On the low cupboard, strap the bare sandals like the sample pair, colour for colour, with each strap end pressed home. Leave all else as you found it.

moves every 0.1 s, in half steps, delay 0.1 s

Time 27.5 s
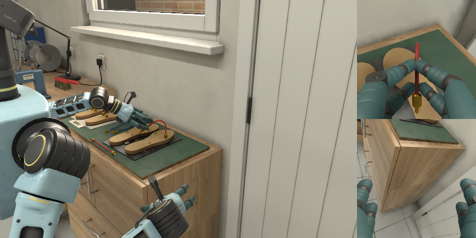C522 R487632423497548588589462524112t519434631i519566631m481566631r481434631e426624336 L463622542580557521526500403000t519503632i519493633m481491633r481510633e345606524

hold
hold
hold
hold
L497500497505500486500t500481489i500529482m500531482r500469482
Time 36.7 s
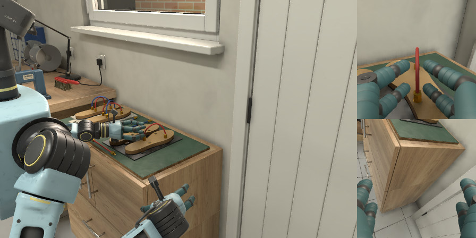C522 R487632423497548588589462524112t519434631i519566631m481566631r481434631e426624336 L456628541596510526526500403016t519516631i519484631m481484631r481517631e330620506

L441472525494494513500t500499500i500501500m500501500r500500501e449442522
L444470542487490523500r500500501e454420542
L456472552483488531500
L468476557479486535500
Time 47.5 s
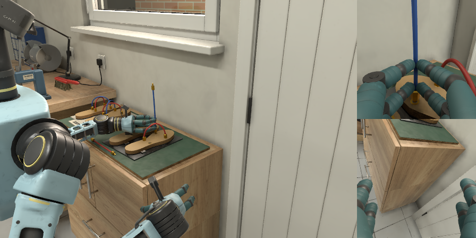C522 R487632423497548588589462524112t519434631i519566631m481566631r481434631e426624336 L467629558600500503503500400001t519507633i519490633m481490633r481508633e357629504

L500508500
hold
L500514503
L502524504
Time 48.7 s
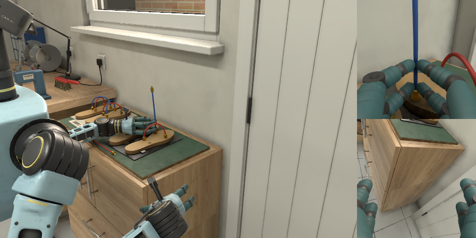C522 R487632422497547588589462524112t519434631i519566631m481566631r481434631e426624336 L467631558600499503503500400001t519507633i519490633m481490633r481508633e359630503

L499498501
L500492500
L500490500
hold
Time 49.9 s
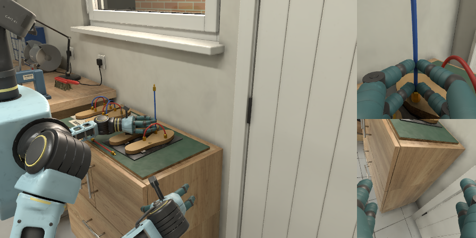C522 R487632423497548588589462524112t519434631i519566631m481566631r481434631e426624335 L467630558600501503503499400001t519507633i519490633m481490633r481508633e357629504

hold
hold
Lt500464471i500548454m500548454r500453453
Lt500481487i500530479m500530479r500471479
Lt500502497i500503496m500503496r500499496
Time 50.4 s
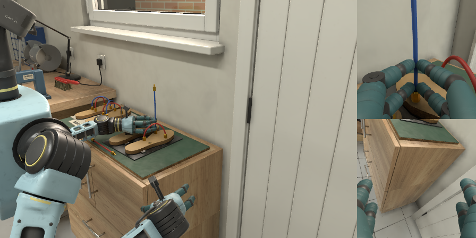C522 R487632423497548588589462524112t519434631i519566631m481566631r481434631e426624335 L467630558600501503503499400001t519508633i519490633m481490633r481508633e357629504

Lt500509499i500493499m500493499r500509499
Lt500509500i500491500m500492499r500510499
Lt500508500i500491500m500492499r500510499
Lt500502500i500496500m500497500r500504500
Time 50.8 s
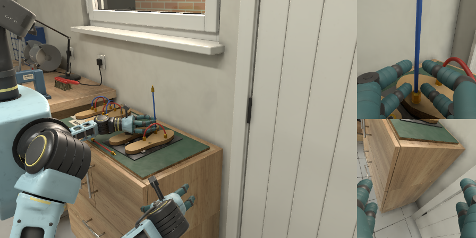C522 R487632423497548588589462524112t519434631i519566631m481566631r481434631e426624336 L467629558600501503503499400015t519516631i519485631m481485631r481515631e357629504

Lr500501500
Li500501500r500499500
hold
L489494498r500499500
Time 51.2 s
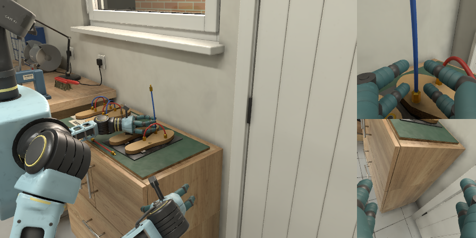C522 R487632423497548588589462524112t519434631i519566631m481566631r481434631e426624336 L467629558600501503503499400018t519517631i519483631m481483631r481518631e357629504

L473490497
L454474494500498503500
L443454489498494506500t500501500i500498500m500499500r500501500e421480510
L444430485495488512500t500506500i500494500m500494500r500506500
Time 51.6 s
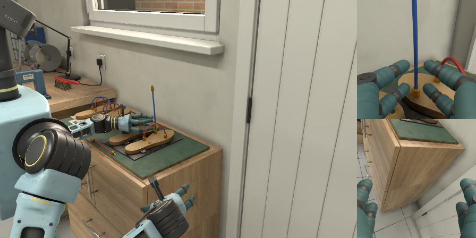C522 R487633423497548588589462524112t519434631i519566631m481566631r481434631e426624336 L463627558600502504504499400017t519517631i519483631m481483631r481517631e353629503

L453412477491480519500
L468404469489476525500t500504500m500496500r500504500e398394570
L481402464487474526500
L491404465486472525500
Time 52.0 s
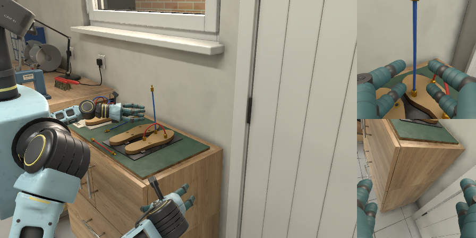C522 R487632423497548588589462524112t519434631i519566631m481566631r481434631e426624336 L455614555598515515516496401028t519523631i519478631m481478631r481522631e335618511

L495408472486468525500
L499412480487464526500
L500418484486464528500
L503424484486464528500
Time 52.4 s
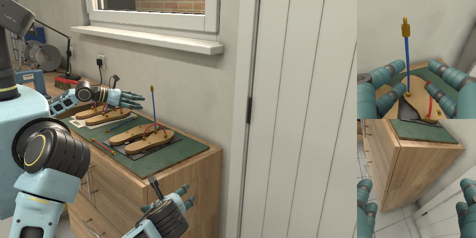C522 R487632423497548588589462524112t519434631i519566631m481566631r481434631e426624336 L455599550590532529533493406029t519523631i519477631m481478631r481522631e337614516

L506430481485464529500
L509434481486466531500
L510440482486466531500
L512446484486468531500
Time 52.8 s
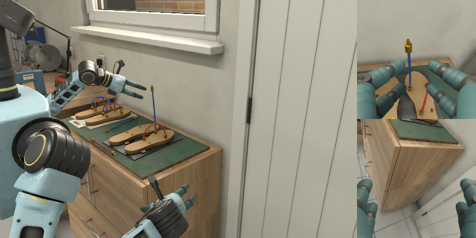C522 R487632423497548588589462524112t519434631i519566631m481566631r481434631e426624336 L456588548576549543553492416029t519523631i519477631m481478631r481522631e352610523

L515452486486468531500
L516460491488468529500
L521468497488470529500
L520476502490474523500
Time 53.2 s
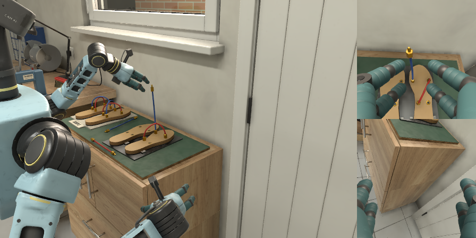C522 R487632423497548588589462524112t519434631i519566631m481566631r481434631e426624336 L458581547557564551569496428029t519523631i519477631m481478631r481522631e371601527

hold
hold
L497498500500498503500
L497498500
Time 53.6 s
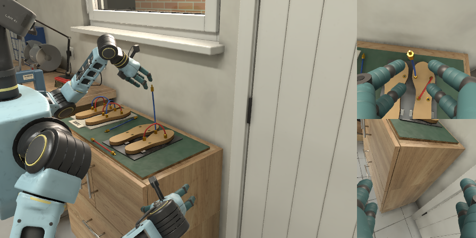C522 R487633423497548588589462524112t519434631i519566631m481566631r481434631e426624336 L461579547547570554575500434029t519523631i519477631m481478631r481522631e382594527

hold
hold
L502512515497500497500
L508524531495500493500
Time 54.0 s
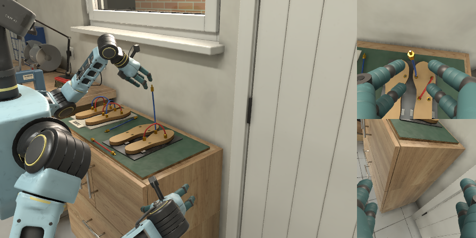C522 R487633423497548588589462524112t519434631i519566631m481566631r481434631e426624336 L461579547546571554575501434029t519523631i519477631m481478631r481522631e382594527

L516538546494500492500
L523544550494500492500e484516500
L528542546
L529536539
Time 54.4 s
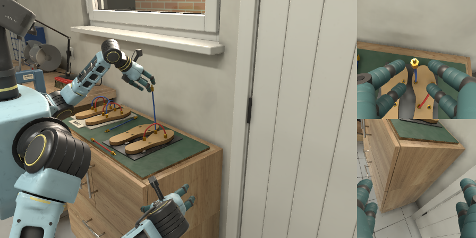C522 R487632423497548588589462524112t519434631i519566631m481566631r481434631e426624336 L464585555549571551575495434029t519523631i519477631m481478631r481522631e380596527

L529530531
L524522524
L515512516
hold
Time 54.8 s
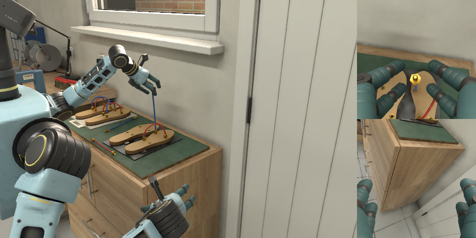C522 R487632423497548588589462524112t519434631i519566631m481566631r481434631e426624336 L469590560549571551575494434029t519523631i519477631m481478631r481522631e381597526

hold
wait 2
L499500501t500495500i500505500m500506500r500495500
L502498504
Lt500495500
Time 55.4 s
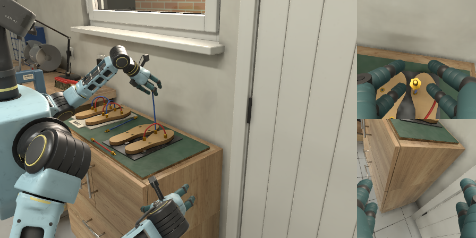C522 R487632423497548588589462524112t519434631i519566631m481566631r481434631e426624336 L469590561550570551575494434027t519522631i519478631m481479631r481522631e381597526

Lt500495500i500505500m500506500r500495500
Lt500495500i500504500m500505500r500495500
Lt500495500i500504500m500506500
Lt500495500i500504500m500506500r500495500
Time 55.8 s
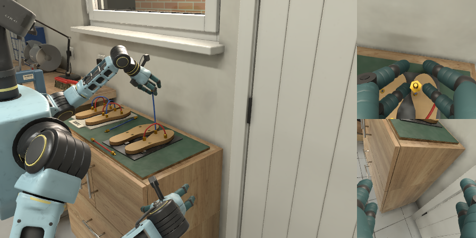C522 R487632423497548588589462524112t519434631i519566631m481566631r481434631e426624336 L470590561550570551575494434015t519515631i519484631m481486631r481515631e381597526

Lt500495500i500504500m500506500r500495500
Lt500495500i500504500m500506500
L497500495501500499500t500495500i500504500m500506500r500495500
L493502478509496492500t500495500i500504500m500507499r500494500
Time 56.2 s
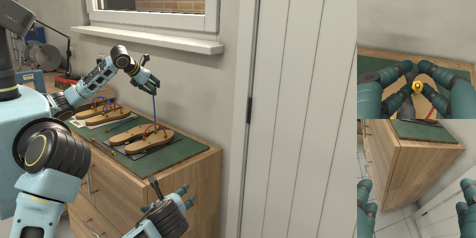C522 R487632423497548588589462524112t519434631i519566631m481566631r481434631e426624336 L470590561550570551575494434004t519509631i519488631m481491632r481512631e381597526

L489504455518490486500t500495500i500504500m500508499
L485510436526484483500t500494500i500505500m500504498r500498499
L484518422530478481500i500505500
L483528413530472481500t500496499i500507499m500503498e493540481
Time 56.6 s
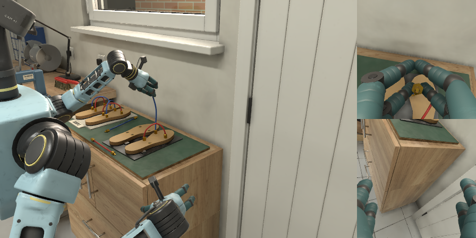C522 R487632423497548588589462524112t519434631i519566631m481566631r481434631e426624336 L468591556551563559578495438000t519504632i519491632m481492633r481512633e379601525

L485538412527466484500i500508499e511540472
L486548416526462488500i500509499r500497499e528550456
L488558420525460490500t500493497i500509496m500509496r500492497e539562435
L490568430526460491500t500488494i500515492m500516493r500485494e538572421
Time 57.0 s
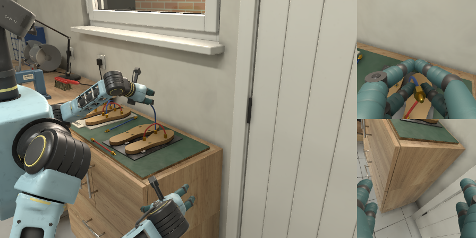C522 R487632423497548588589462524112t519434631i519566631m481566631r481434631e426624335 L466596542544547577588497452000t519504633i519492634m481492633r481512632e379609521

L492580440528460493500t500484491i500522487m500522488r500478489e530572415
L496590459529464494500t500484491i500523487m500523488r500477489e516570415
L500596479529470494500i500523487e503562418
L505592507527480494500e489554431
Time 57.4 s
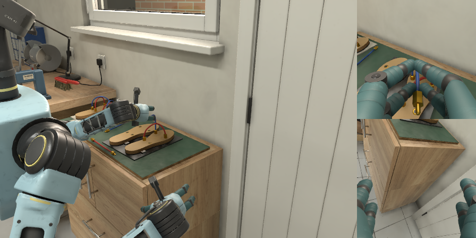C522 R487633423497548588589462524112t519434631i519566631m481566631r481434631e426624336 L465608533526532591596499472000t519503632i519492633m481492632r481512632e384620508

L506580527524490494500e481544446
L508562539520498496500e481532462
L507544541515500498500m500523487e484522473
L503524530e491512484
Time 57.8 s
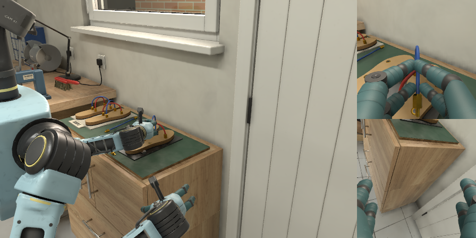C522 R488633423497548588589462524112t519434631i519566631m481566631r481434631e426624336 L466622535519518597598499481000t519502632i519492633m481492632r481512632e382628497

hold
L499502507
hold
hold
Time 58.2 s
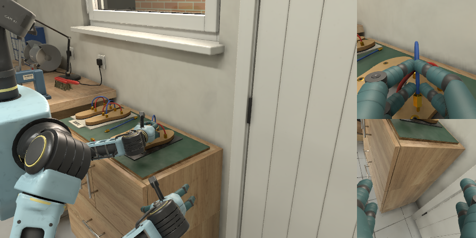C522 R487633423497548588589462524112t519434631i519566631m481566631r481434631e426624336 L467625539519514597598500481000t519502632i519492633m481492632r481512632e381630495

hold
hold
hold
L496500502
